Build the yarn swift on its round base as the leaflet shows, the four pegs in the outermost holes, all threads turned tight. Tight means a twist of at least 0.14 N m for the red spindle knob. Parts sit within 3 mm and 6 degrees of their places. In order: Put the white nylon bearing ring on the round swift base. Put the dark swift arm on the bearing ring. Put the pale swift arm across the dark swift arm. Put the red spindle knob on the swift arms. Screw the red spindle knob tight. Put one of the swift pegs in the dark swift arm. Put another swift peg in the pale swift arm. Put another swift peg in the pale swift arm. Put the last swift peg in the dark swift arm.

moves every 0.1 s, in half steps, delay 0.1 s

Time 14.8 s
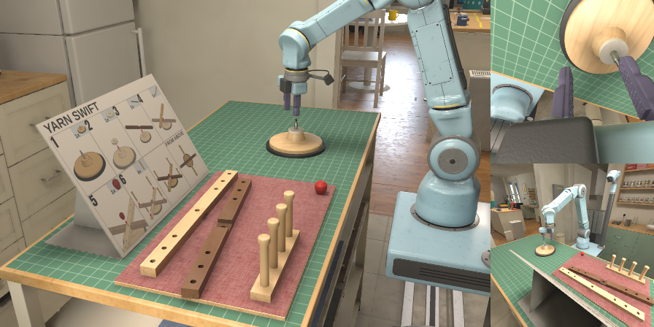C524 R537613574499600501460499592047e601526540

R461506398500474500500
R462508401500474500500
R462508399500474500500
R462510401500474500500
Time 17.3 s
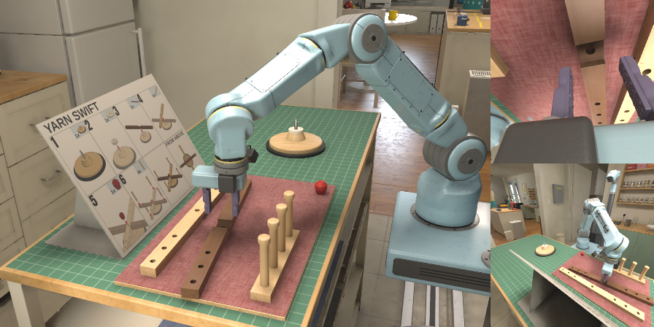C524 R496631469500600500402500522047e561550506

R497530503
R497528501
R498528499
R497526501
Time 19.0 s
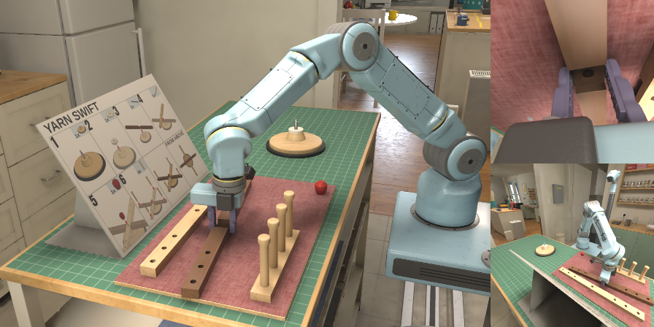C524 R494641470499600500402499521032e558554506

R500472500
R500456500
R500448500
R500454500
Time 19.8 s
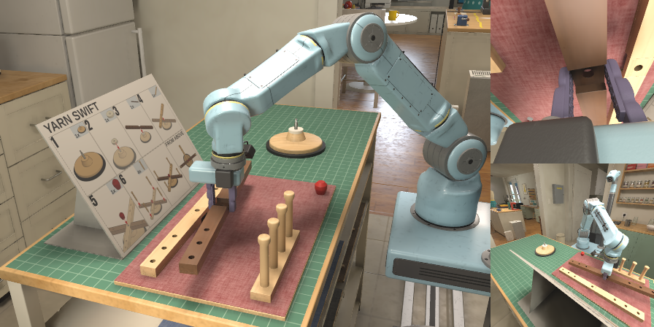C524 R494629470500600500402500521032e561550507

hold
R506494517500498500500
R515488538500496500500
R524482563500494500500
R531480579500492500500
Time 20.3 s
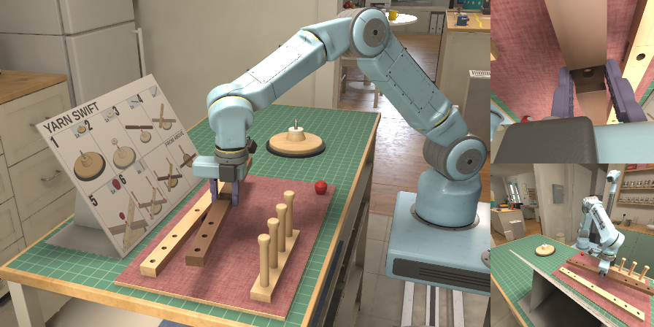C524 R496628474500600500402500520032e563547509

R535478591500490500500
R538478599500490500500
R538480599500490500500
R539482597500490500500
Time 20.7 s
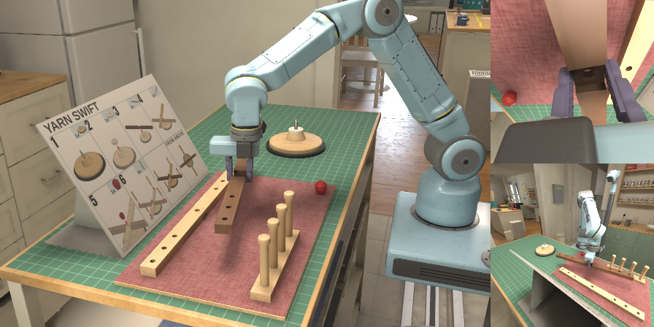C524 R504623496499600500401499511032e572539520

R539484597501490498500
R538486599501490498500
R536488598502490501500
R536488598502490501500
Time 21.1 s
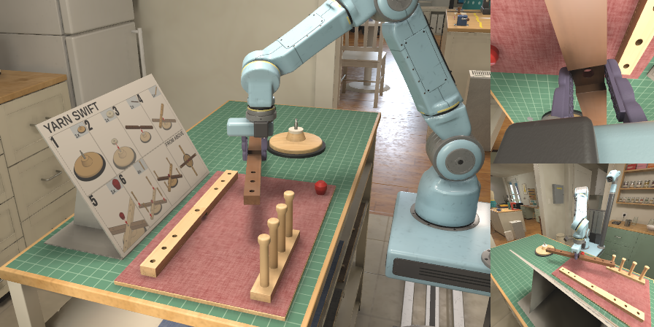C524 R513620517500600500400500503032e583532530

R538488599500490500500
R539488597500490500500
R540488600500490500500
R538488599500490500500
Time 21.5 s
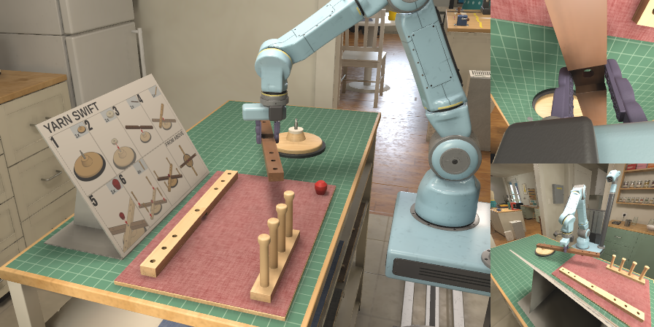C524 R521618536499600500400499496032e593528536

R536490598502490501500
R538490599502490501500
R538492599500490500500
R540494600500490500500
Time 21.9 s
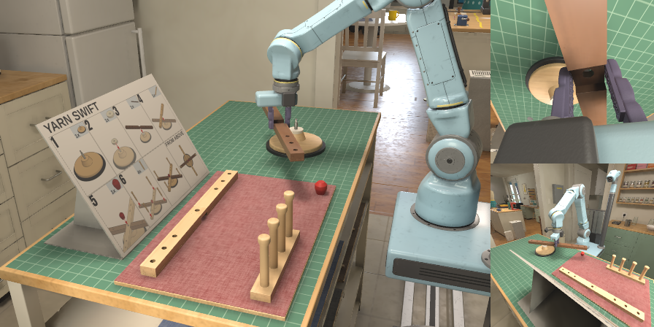C524 R530616560499600500401499487032e600526541

R540496600500490500500
R537500596500490500500
R536508594501490498500
R533512584503492499500
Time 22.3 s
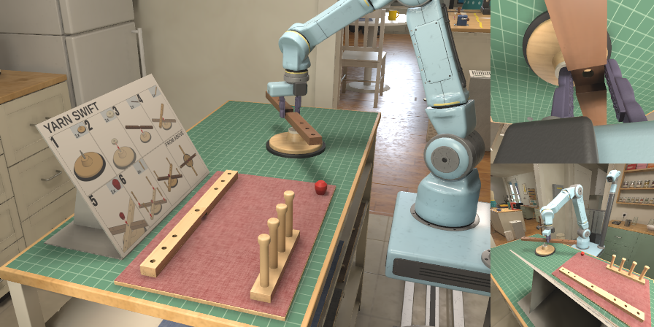C524 R539615582499600500402499479032e603527547

R527510567502494501500
R518508546500496500500
R508504523
R502500507
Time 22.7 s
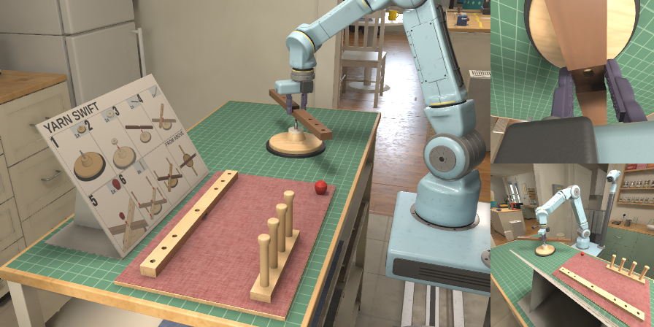C524 R544618594499600500403499474032e603528552

hold
hold
R501510498e493502495
R499520497
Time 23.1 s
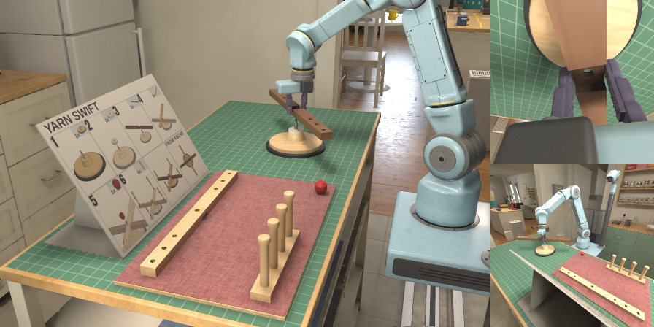C524 R544618595499600500403500474032e603528553

R499522497499498502500
R500520500
R500520500
R500522500
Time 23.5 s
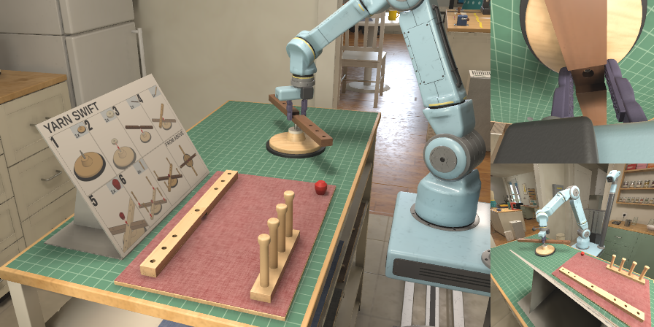C524 R544622594499600500404499474032e601529553

R500522500
R501522498
R500520500
R500514500
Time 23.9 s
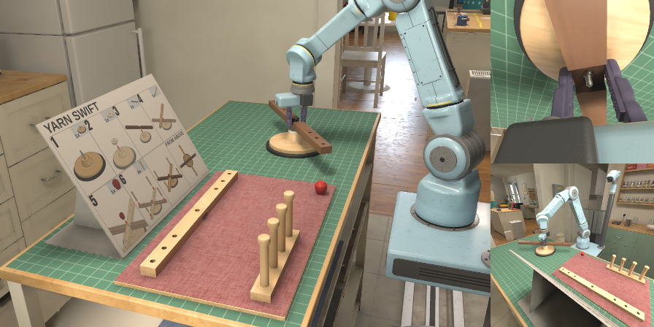C524 R544628595499600500403499474032e599530555

R500506500
hold
hold
R500500500500500500512
hold
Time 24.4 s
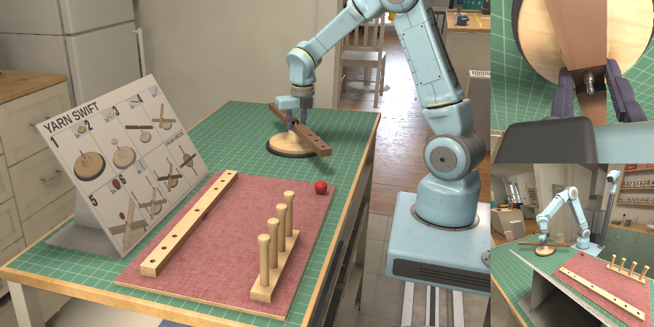C524 R544629595499600500404499474032e598531556

hold
hold
hold
hold
R504486500
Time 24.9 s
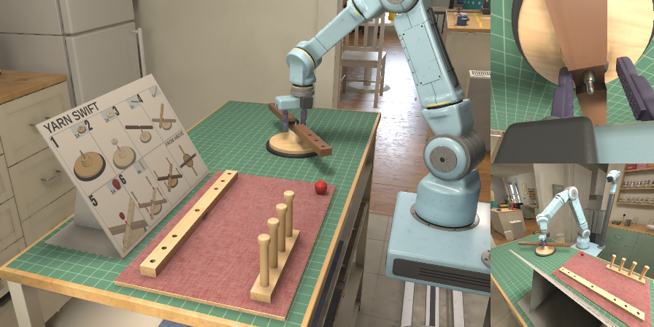C524 R544629595499600500404499474044e598531556

R508470501
R506444500
R497430492501502498503
R478440459501506498500
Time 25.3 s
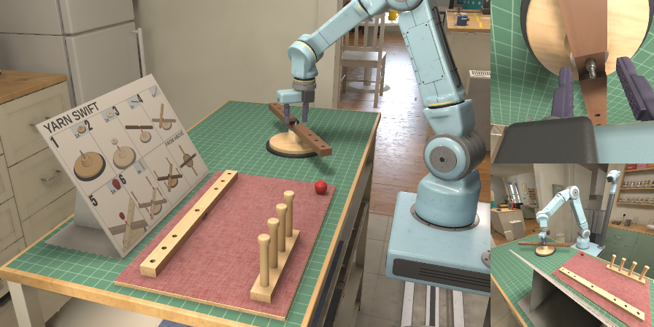C524 R545623595499600500404499474044e602529553

R458464426500510500500
R449484407500512500500
R448496404498514499500
R446504403498514499500
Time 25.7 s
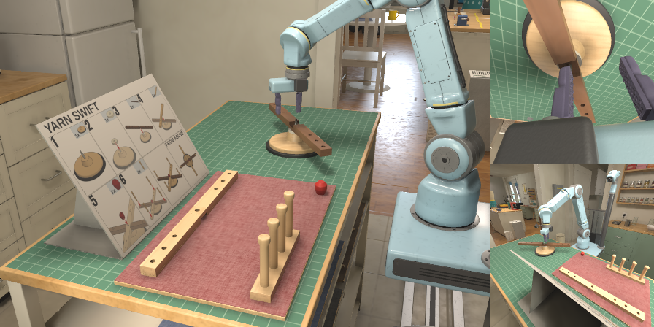C524 R538613581499600500402499480047e602527546

R445506401500514500500
R446508401500514500500
R446508403500514500500
R446510403500514500500
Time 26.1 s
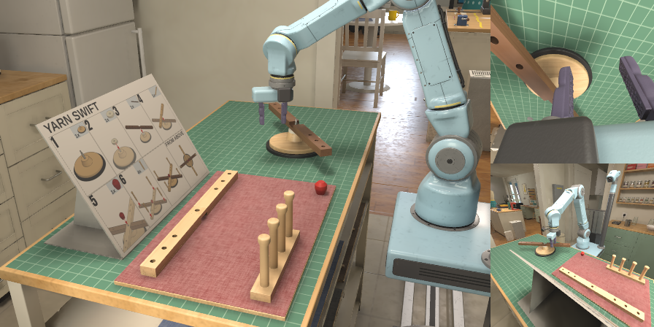C524 R526615560499600500400500491047e597528542

R448512404500514500500
R446514403500514500500
R446514403500514500500
R448512402499514502500
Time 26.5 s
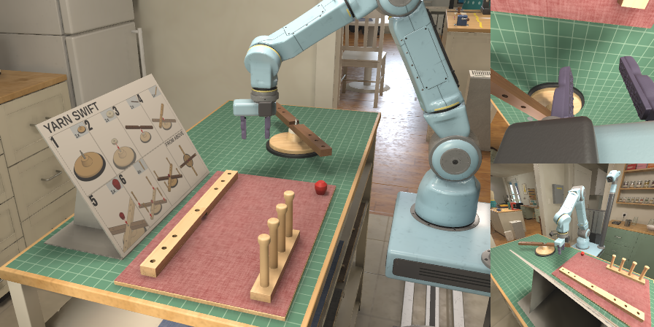C524 R514617539500600501400500502047e587531537

R448512402499514502500
R446512401500514500500
R446514403498514499500
R447516406498512499500
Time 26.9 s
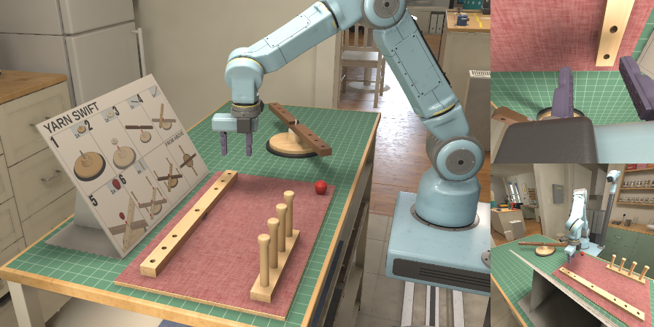C524 R502620517500600500401500513047e575537529

R448518404500512500500
R448520404500514500500
R451522407499514502500
R451530412499512502500
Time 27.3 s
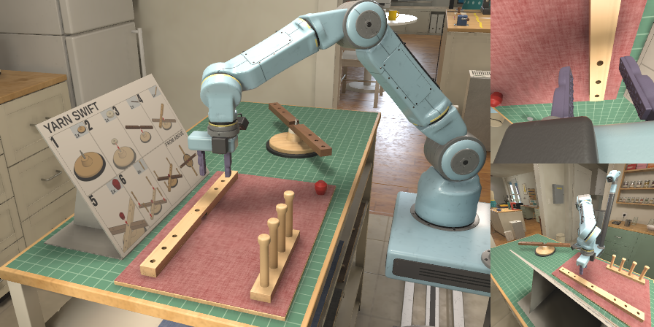C524 R490623496500600500403500523047e563546519

R455532418500512500500
R466528435500510500500
R476520456500506500500
R488508480
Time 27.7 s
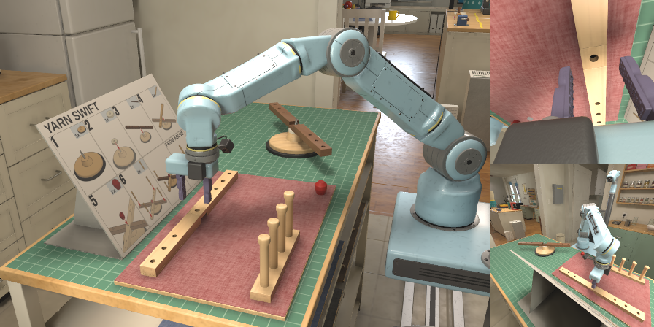C524 R480630479500600500405500531047e553558508

R496504494
hold
hold
R499514502
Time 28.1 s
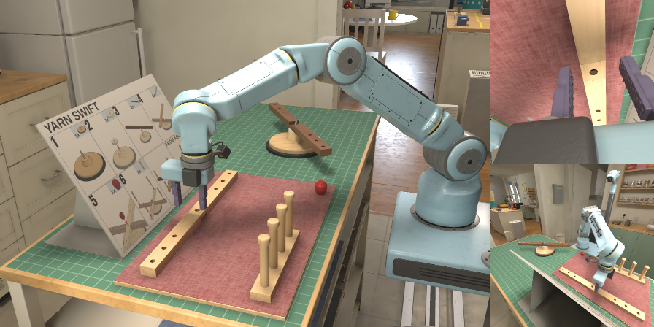C524 R479631476500600500405500532047e551561506

R497526501
R497532501
R498528499
R498526499
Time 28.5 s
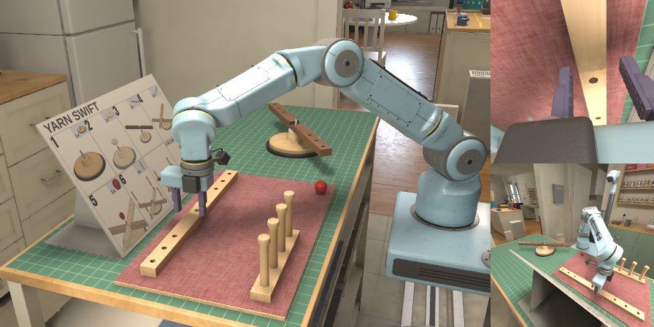C524 R478635477500600500405500532047e550562506

R497526501
R497518503
R495510502
R496506500
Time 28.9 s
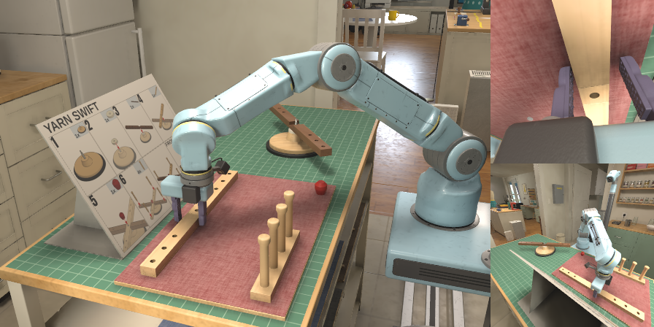C524 R478641477500600500405500532047e549564506

hold
hold
R500498500500500500460
R500500500500500500460
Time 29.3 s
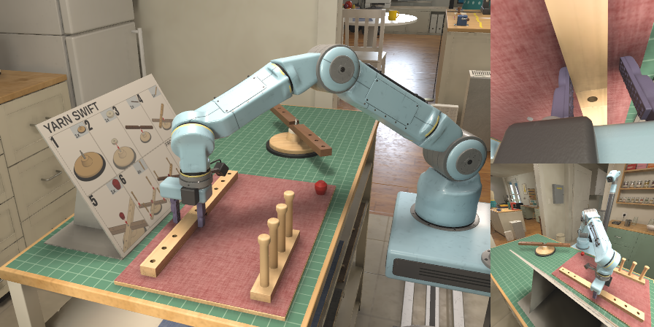C524 R477641477500600500405500532047e548565506

R500500500500500500460
R500500500500500500461
hold
hold
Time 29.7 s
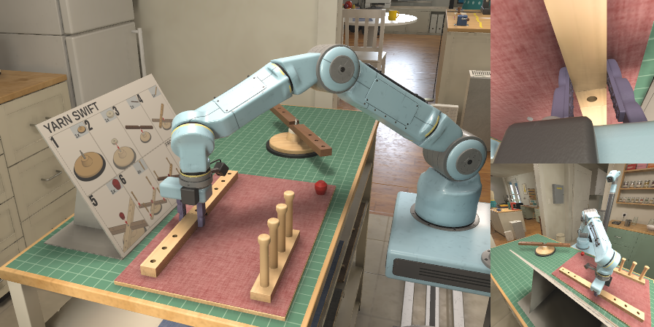C524 R477641477500600500405500532032e548565506

hold
hold
R500486500
R500472500
R500456500
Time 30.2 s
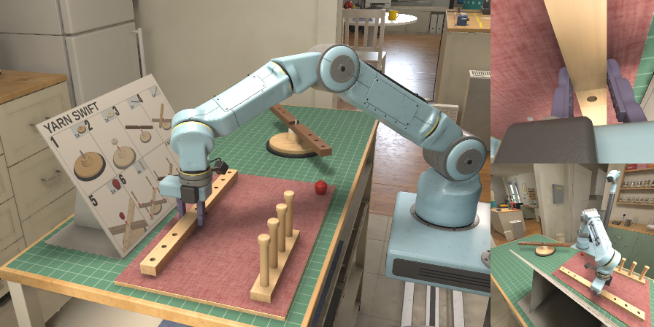C524 R477639477500600500405500532032e548565506

R500450500
R500454500
R500468500
R500484500
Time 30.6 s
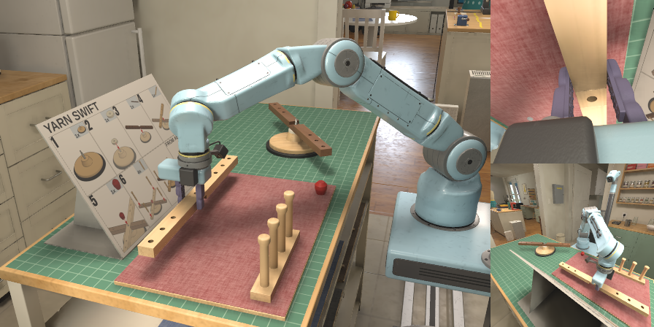C524 R477631477500600500405500532032e550562507

R500494500
hold
hold
R509490516500504500500
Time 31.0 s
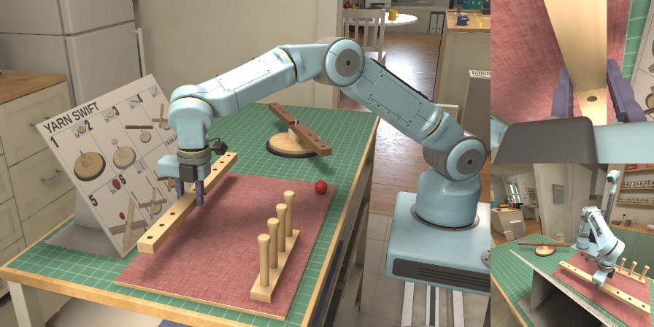C524 R477629477500600500405500532032e551561506

R519478538500508500500
R530464561500514500500
R538460577500520500500
R545460589500522500500
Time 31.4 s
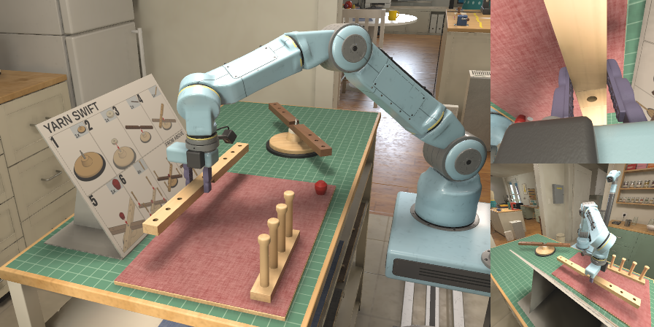C524 R482624486500600500408500540032e555555511

R549462594502524501500
R548468596503524499500
R549474594501524498500
R548484596501524498500
